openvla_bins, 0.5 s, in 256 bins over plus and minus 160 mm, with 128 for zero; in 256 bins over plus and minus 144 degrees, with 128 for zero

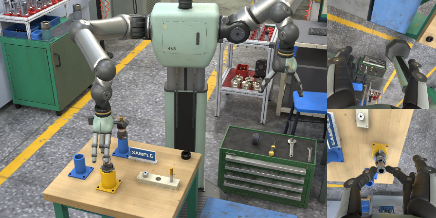R -218 149 1590, 1 89 45, -14 44 -89, 18, tips 0 -20 145, 23 78 145, 0 17 146, -23 78 145. L 462 -75 1656, 1 87 49, -100 -3 9, 126, tips 0 76 145, 23 -74 147, 0 -74 147, -23 -74 147. Base. Camera 1087, -2 -87 -49

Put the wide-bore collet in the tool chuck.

128 137 132 128 128 128 7 128 128 128 128 128 128 128 128 128 128 128 128 128 128 128 128 128 128 255 128 128 128 128 128 128 128 128 128 128 128 128 128 128 128
